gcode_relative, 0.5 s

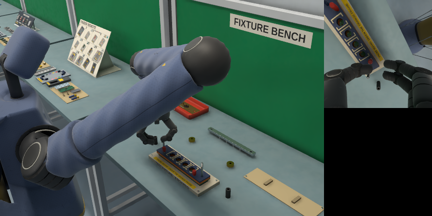R 510 -97 101, 0 0 -100, -89 47 0, 24, tips 0 -24 159, 15 22 160, -15 22 160. Base. Camera -38 -1177 927, 41 77 -49, 87 -50 -5

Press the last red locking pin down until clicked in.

G91 G1 X-2.7 Y-3.7 Z-22.1 A0.0 B0.0 C0.0 S24.2
